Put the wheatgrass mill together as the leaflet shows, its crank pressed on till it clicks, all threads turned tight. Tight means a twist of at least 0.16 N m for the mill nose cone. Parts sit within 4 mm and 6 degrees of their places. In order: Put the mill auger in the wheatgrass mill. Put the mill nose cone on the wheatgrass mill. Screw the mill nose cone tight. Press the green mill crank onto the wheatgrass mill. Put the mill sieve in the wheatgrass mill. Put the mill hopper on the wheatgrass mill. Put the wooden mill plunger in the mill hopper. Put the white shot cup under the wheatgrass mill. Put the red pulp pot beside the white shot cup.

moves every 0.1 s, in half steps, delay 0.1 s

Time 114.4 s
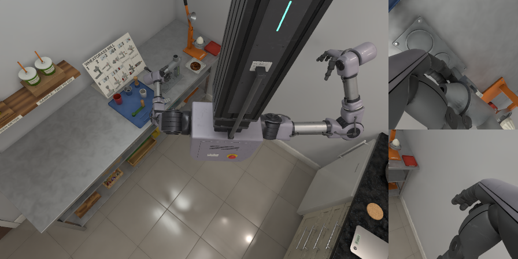C562 R665698443500600500501500600096t515488623i526605624m505606625r484606622l460602603e684715372 L467824541560499580510401491055t518487625i524417625m505417626r487426622l466425609e464795420

Lr500498500
Lt500503499i500496500m500496500r500495500l499495500
Lt499508499i501492500m500492500r499490500l498493500
Lt498510499i501490500m500490500r499488500l498488500
Lt498508500i501492500m500492500r499489500l498490500
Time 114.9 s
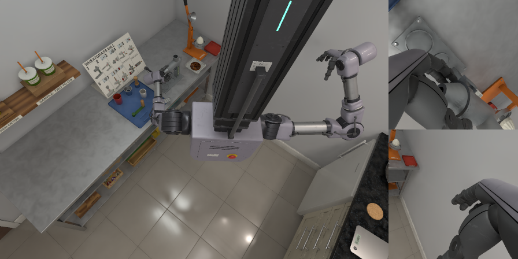C562 R665698443500600500501500600096t515488623i526605624m505606625r484606622l460602603e684715372 L467824541560499580510401491070t516494624i525409626m505409626r486415622l464416610e464795420

Lt499503501i500497500m500497500
Li500501500
Lt500499500i500502500m500502500
Li500503500m500503500
Lm500503500
Li500502500
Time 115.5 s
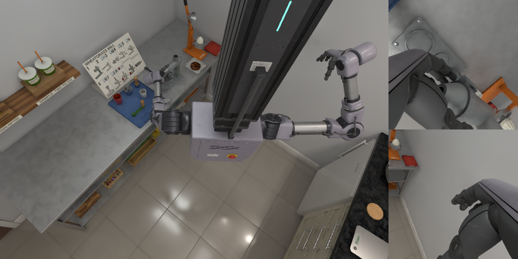C562 R665698443500600500501500600096t515488623i526605624m505606625r484606622l460602603e684715372 L467824541560499580510401491074t515497624i525408626m505408626r485409622l463412609e464795420

L493500492
L483500476
L468498458
L460494447
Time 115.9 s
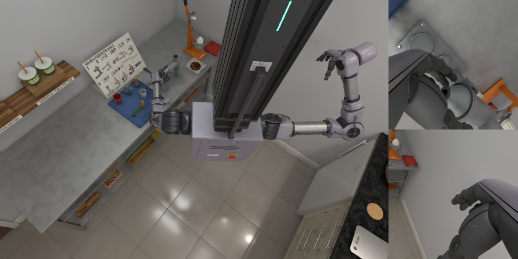C562 R665698443500600500501500600096t515488623i526605624m505606625r484606622l460602603e684715372 L465824538560499580510401491072t515497624i524410626m505409626r485409622l463412609e463796418

L458490446
L466488456
L478488471
L490494488
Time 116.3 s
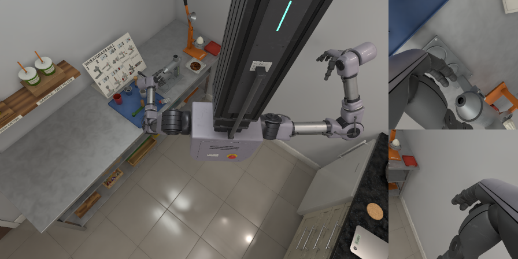C562 R665698443500600500501500600096t515488623i526605624m505606625r484606622l460602603e684715372 L457822527560500580511401492072t515497624i524410626m505409626r485409622l463412609e453798406

L498498498
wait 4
Lt500501500i500498500r500501500
Lt500506500i501493500m500496500r501514498l501504501
Lt500511500i501489500m500490500r503540482l506529499
